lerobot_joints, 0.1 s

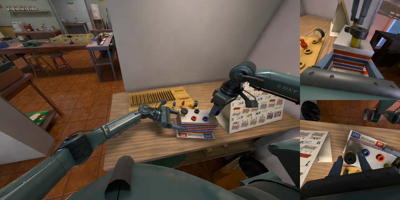R joints 77 86 -76 118 -90 91 -165, 356 -394 140, 0 0 -100, -30 95 0, 45. L joints 52 -3 -76 62 -59 45 -81, 397 -251 60, -26 -92 -29, -96 27 0, 88. Torso joints 421. Base. Camera 111 -18 506, 73 -16 -67, -21 -98 0
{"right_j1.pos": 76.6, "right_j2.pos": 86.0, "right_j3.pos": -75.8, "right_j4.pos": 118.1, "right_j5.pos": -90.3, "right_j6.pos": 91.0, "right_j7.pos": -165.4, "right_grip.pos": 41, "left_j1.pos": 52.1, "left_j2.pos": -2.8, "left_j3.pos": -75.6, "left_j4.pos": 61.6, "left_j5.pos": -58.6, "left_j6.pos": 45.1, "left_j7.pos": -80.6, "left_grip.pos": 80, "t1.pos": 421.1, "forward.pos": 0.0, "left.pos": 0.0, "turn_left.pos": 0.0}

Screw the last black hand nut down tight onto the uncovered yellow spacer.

{"right_j1.pos": 76.6, "right_j2.pos": 86.0, "right_j3.pos": -75.7, "right_j4.pos": 118.1, "right_j5.pos": -90.3, "right_j6.pos": 91.0, "right_j7.pos": -165.3, "right_grip.pos": 23, "left_j1.pos": 52.1, "left_j2.pos": -2.8, "left_j3.pos": -75.6, "left_j4.pos": 61.5, "left_j5.pos": -58.6, "left_j6.pos": 45.2, "left_j7.pos": -80.7, "left_grip.pos": 73, "t1.pos": 421.1, "forward.pos": 0.0, "left.pos": -0.1, "turn_left.pos": 0.0}
